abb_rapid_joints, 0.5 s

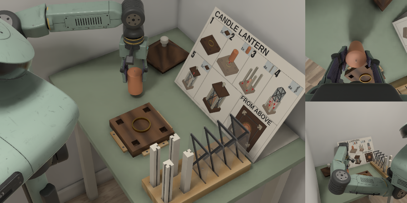R joints -63 110 80 112 68 92 103, 661 22 892, 0 0 -100, 43 -90 0, 48. Torso joints 567. Base. Camera -184 -612 1855, 58 39 -72, 56 -83 0
MoveAbsJ [-62.7,109.8,79.5,112.0,67.8,91.8,102.7], vmax, fine, tool0;
g_MoveTo 48.4;
Set_torso [567.2];
Set_base [0.0,0.0,0.0];

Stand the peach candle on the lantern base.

MoveAbsJ [-60.7,112.3,68.9,122.5,60.0,94.4,61.6], vmax, fine, tool0;
g_MoveTo 38.6;
